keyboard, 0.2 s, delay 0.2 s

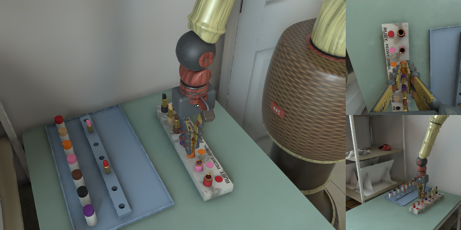R 46 621 583, 0 100 1, -93 0 -37, 14. Base. Camera 1480, 0 67 74, 100 0 0

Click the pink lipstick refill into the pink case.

> d1 r1 w1 z14
